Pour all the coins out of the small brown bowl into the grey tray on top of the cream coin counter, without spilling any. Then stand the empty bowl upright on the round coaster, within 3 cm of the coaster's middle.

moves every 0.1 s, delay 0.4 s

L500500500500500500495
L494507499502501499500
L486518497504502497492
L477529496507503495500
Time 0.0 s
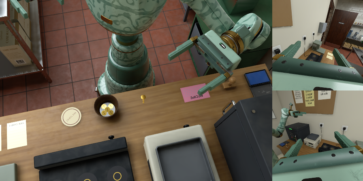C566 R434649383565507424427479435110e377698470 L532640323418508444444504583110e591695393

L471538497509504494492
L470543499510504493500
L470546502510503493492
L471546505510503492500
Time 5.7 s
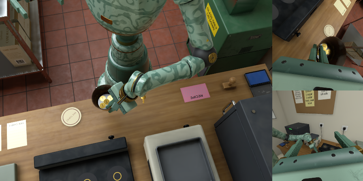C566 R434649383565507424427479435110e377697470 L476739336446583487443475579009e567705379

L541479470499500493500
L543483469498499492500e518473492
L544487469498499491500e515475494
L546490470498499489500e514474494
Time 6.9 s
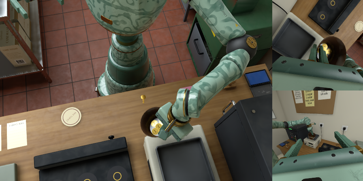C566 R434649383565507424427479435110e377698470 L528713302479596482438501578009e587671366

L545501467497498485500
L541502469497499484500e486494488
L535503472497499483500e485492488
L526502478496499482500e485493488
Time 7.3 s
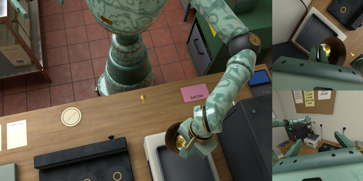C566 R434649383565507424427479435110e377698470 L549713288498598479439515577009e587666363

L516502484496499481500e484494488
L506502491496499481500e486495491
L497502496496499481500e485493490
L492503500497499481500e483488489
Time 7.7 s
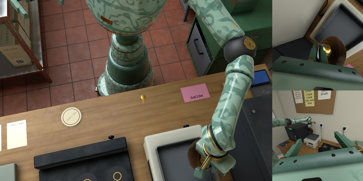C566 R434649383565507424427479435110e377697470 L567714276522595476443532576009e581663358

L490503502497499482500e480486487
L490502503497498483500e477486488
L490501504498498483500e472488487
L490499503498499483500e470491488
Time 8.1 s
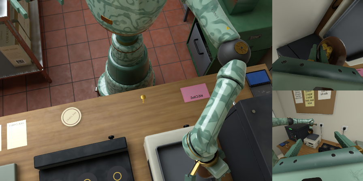C566 R434649383565507424427479435110e377697470 L569715272548583472454551573009e575660353

L490498503498499483500e469494490
L490497503498499484500e469497492
L491496503497499485500e470500493
L491496503497499485500e468503494
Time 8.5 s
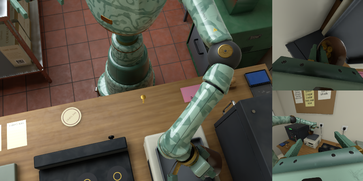C566 R434649383565507424427479435110e377697470 L565716273569566470468564570009e565654347

L490496502498499485500e468506497
L490496502498499485500e468510499
L490497502498499485500e468514501
L490498503498499486500e470516503
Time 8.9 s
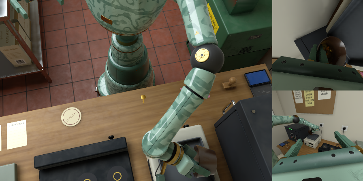C566 R434649383565507424427479435110e377697470 L561715273583547469484573566009e552653343

L490499502498499487500
L492499501498500488500
L494499502498500491500
hold
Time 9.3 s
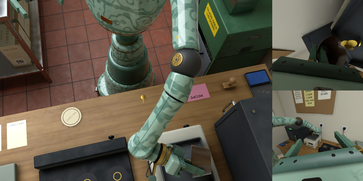C566 R434649383565507424427479435110e377697470 L556714274591526469500577564009e538657342

L499499501500500499500
hold
hold
hold
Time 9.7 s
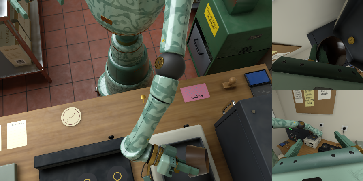C566 R433649383565507424427479435110e377697470 L553713274594511469512578562009e528665345

L502499501500500504500
L502498501500499510500
L500496503501499515500
L497494506501499517500
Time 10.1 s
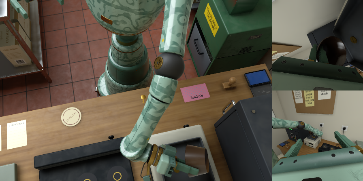C566 R434649383565507424427479435110e377697470 L553713274594511469512578562009e527666345

L492493508500499518500
L486494510500499518500
L481495513501499518500
L476496515501499519500
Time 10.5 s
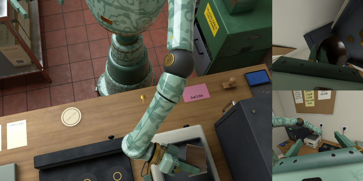C566 R434649383565507424427479435110e377697470 L553713275591527470498578562009e533659343

L470497517500499519500
L465498520500499518500
L460499523501499518500
L456499524501499518500e503490501
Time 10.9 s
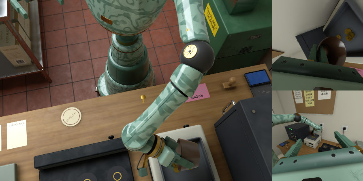C566 R434649383565507424427479435110e377697470 L546711279581551471475575562009e544648342

L453499525501499519500
L452500526501499519500
L452502526501499519500
L452504526501499518500
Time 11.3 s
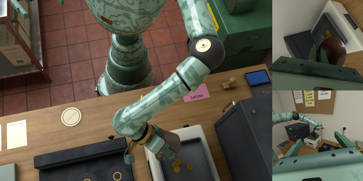C566 R434649383565507424427479435110e377697470 L529710288564572471454565561009e549643343

L452506526500499518500
L451508526500499519500
L450511525501499519500
L450513525501500519500
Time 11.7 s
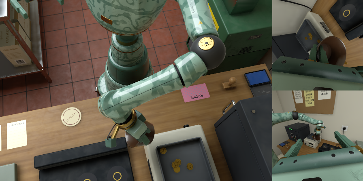C566 R434649383565507424427479435110e377697470 L508711298541587472437549560009e549642343

L449516525501500519500
L450519525501499519500
L451522525501499518500
L452525524500500518500
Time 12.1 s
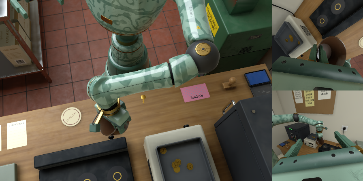C566 R434649383565507424427479435110e377697470 L486715309516595472425530559009e547648342

L455528522500500518500
L457531521501500518500
L461535519501499517500
L464540517500499516500
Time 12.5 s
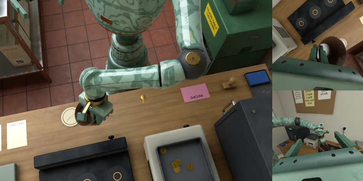C566 R434649383565507424427479435110e377697470 L464723318490595472419509558009e542658343

L469544515500500514500
L476547513500500511500
L484548510500500508500
L490544507500500505500
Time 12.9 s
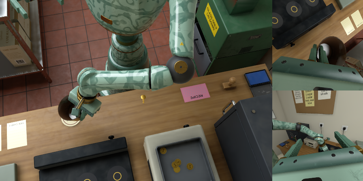C566 R434649383565507424427479435110e377697470 L446737326467590471418488556009e537673346

L495537504500500503500
L499528502
L501520502
L501514502
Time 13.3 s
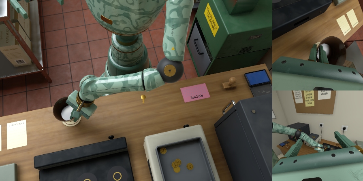C566 R433649383565507424427479435110e377697470 L436757330454584471421476556009e531688354

L500507502
hold
hold
L501501501500500500535
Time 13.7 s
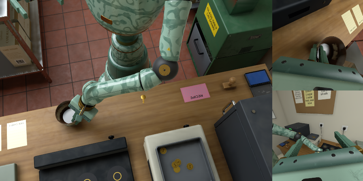C566 R433649383565507424427479435110e377697470 L435768331453583471421475556009e528695360

hold
hold
L500500500
L503494501
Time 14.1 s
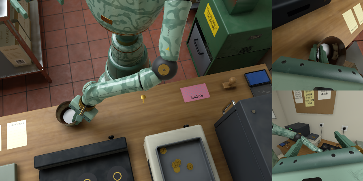C566 R434649383565507424427479435110e377697470 L435769331453583471421475556010e527696360

L507482504
L511471507500500500540
L514463509500500500540e522483485
L515458509500500500540e522479484
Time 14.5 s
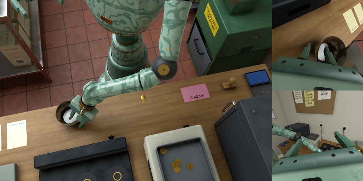C566 R433649383565507424427479435110e377697470 L436769331453583471421475556044e528696360

L515456508501500500533
L513459508
L510466507
L506476504
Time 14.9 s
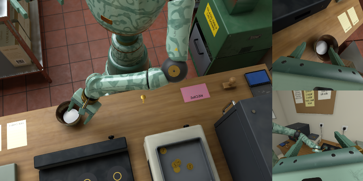C566 R434649383565507424427479435110e377698470 L441755334453583470421475556086e535691356

L503489501
hold
hold
hold
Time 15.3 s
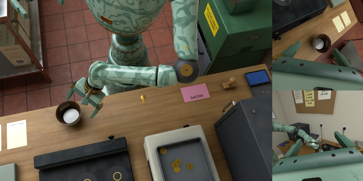C566 R434648383565507424427479435110e377697470 L446739337452583471421475556110e543683351

hold
hold
hold
hold
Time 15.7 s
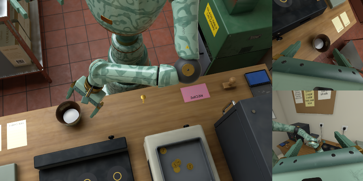C566 R434649383565507424427479435110e377697470 L446738338453583471421475556110e544682351

hold
hold
hold
hold
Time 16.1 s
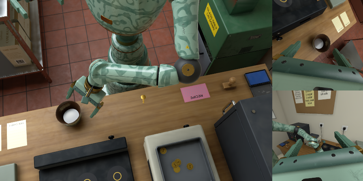C566 R434649383565507424427479435110e377697470 L446738338453583471421475556110e544682351

done
